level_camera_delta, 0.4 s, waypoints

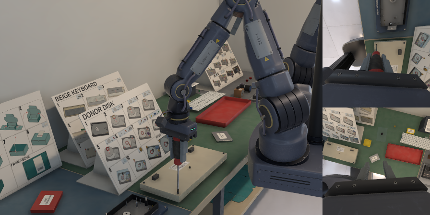R 287 290 1703, -38 92 10, 23 -1 97, 38. L 40 587 1178, 0 100 0, -75 -1 66, 29. Base. Camera 754, -1 34 94, 100 2 0

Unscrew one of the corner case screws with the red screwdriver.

R500500500 L498501502500401500472
